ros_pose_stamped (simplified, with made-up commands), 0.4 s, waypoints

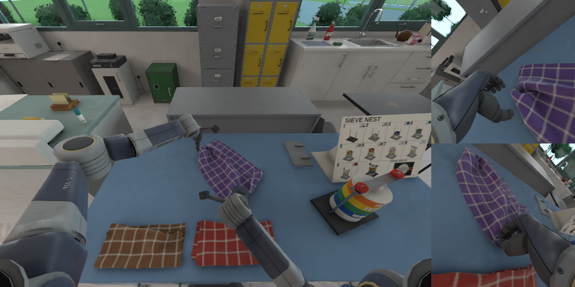R 397 -76 825, 0 0 -100, 93 -37 0, 0, tips 16 45 122, 22 59 126, 4 58 126, -13 51 122, -28 52 109. L 686 86 887, 3 0 -100, -100 0 -3, 55, tips 15 -12 124, 21 -82 125, 4 -82 125, -13 -82 122, -27 -84 109. Base. Head 0 44. Camera 116 0 1441, 72 0 -70, 0 -100 0
right_pose: {position: {x: 0.3971, y: -0.0763, z: 0.8250}, orientation: {x: 0.828, y: 0.560, z: 0.000, w: 0.000}}
right_gripper: {position: 0.0000}
right_thumb: {thumb_x: 0.0162, thumb_y: 0.0447, thumb_z: 0.1219}
right_index: {index_x: 0.0216, index_y: 0.0589, index_z: 0.1264}
right_middle: {middle_x: 0.0043, middle_y: 0.0585, middle_z: 0.1260}
right_ring: {ring_x: -0.0129, ring_y: 0.0506, ring_z: 0.1217}
right_little: {little_x: -0.0279, little_y: 0.0524, little_z: 0.1094}
left_pose: {position: {x: 0.6858, y: 0.0858, z: 0.8871}, orientation: {x: -0.706, y: 0.708, z: -0.011, w: 0.011}}
left_gripper: {position: 0.0552}
left_thumb: {thumb_x: 0.0149, thumb_y: -0.0117, thumb_z: 0.1244}
left_index: {index_x: 0.0209, index_y: -0.0817, index_z: 0.1251}
left_middle: {middle_x: 0.0039, middle_y: -0.0821, middle_z: 0.1251}
left_ring: {ring_x: -0.0126, ring_y: -0.0823, ring_z: 0.1217}
left_little: {little_x: -0.0274, little_y: -0.0843, little_z: 0.1091}
base: {forward: 0.0000, left: 0.0000, turn_left: 0.000}
head: {pan: 0.001, tilt: 0.769}

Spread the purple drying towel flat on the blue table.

right_pose: {position: {x: 0.3971, y: -0.0764, z: 0.8250}, orientation: {x: 0.828, y: 0.560, z: 0.000, w: 0.001}}
right_thumb: {thumb_x: 0.0206, thumb_y: 0.0745, thumb_z: 0.1047}
right_index: {index_x: 0.0199, index_y: 0.0350, index_z: 0.1153}
right_middle: {middle_x: 0.0043, middle_y: 0.0466, middle_z: 0.1197}
right_ring: {ring_x: -0.0128, ring_y: 0.0505, ring_z: 0.1217}
right_little: {little_x: -0.0278, little_y: 0.0524, little_z: 0.1094}
left_pose: {position: {x: 0.6860, y: 0.0845, z: 0.8843}, orientation: {x: -0.651, y: 0.759, z: -0.011, w: 0.010}}
left_gripper: {position: 0.0567}
left_thumb: {thumb_x: 0.0150, thumb_y: -0.0115, thumb_z: 0.1244}
left_index: {index_x: 0.0209, index_y: -0.0819, index_z: 0.1251}
left_middle: {middle_x: 0.0039, middle_y: -0.0823, middle_z: 0.1252}
left_ring: {ring_x: -0.0125, ring_y: -0.0825, ring_z: 0.1217}
left_little: {little_x: -0.0274, little_y: -0.0853, little_z: 0.1091}
